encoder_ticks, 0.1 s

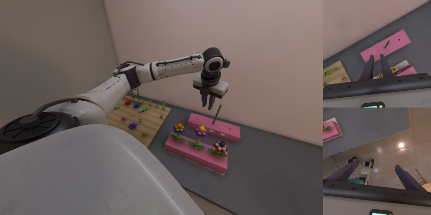R joints -29 130 55 112 128 -92 51, 366 -246 339, 0 0 -100, 0 -100 0, 128. L joints 80 47 -70 93 69 -89 48, 588 270 189, 35 2 -94, 8 -100 1, 22. Torso joints 391. Base. Head 51 40. Camera 124 66 551, 48 60 -64, 78 -63 0
1717,3529,2668,3321,3509,1003,2625,128,2964,2579,1251,3104,2831,1032,2589,22,391,0,0,2048,2629,2500

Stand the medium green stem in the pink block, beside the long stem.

1717,3529,2668,3322,3509,1003,2625,128,2960,2661,1276,3139,2852,1008,2596,22,391,0,0,2048,2629,2500
